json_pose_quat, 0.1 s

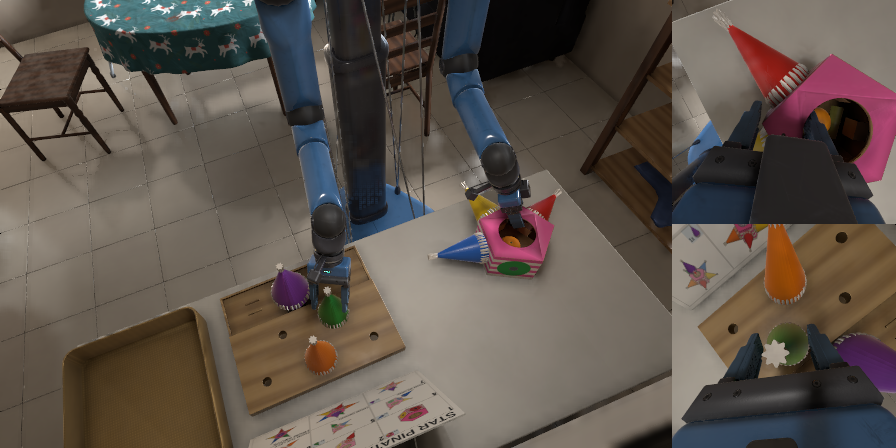R 479 -322 105, 45 -25 -86, -48 -88 0, 63. L 425 229 90, 21 35 -91, 86 -51 0, 62. Base. Camera 900 -361 1094, -53 11 -84, 35 93 -10
{"right": {"position": [0.479, -0.322, 0.105], "rotation": [0.068, 0.934, -0.236, 0.260], "gripper": 0.063}, "left": {"position": [0.425, 0.229, 0.090], "rotation": [0.102, -0.849, -0.485, -0.181], "gripper": 0.062}, "base": [0.000, 0.000, 0.000]}

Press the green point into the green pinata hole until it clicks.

{"right": {"position": [0.479, -0.322, 0.106], "gripper": 0.060}, "left": {"position": [0.425, 0.229, 0.089], "gripper": 0.022}}
